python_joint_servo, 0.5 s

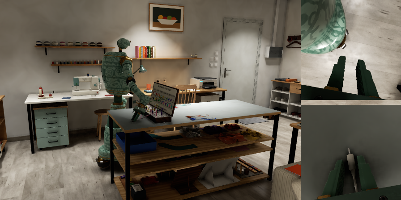R joints -15 51 37 31 43 -85 -48, -59 -781 818, -60 -18 -78, -30 95 1, 23. L joints -13 10 -16 59 27 -60 27, 106 259 554, -19 0 -98, -1 100 0, 20. Torso joints 419. Base. Camera -685 -2691 1404, 37 91 -20, 93 -38 1
right.servo_j([-0.259, 0.883, 0.638, 0.537, 0.744, -1.484, -0.846])
right.gripper.move(0.023)
left.servo_j([-0.225, 0.182, -0.275, 1.034, 0.471, -1.049, 0.465])
left.gripper.move(0.020)
torso.move(0.419)
base.move(0.000, 0.000, 0.000)

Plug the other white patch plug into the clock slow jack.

right.servo_j([-0.222, 0.892, 0.607, 0.481, 0.725, -1.436, -0.876])
right.gripper.move(0.000)
left.servo_j([-0.225, 0.182, -0.275, 1.035, 0.470, -1.050, 0.466])
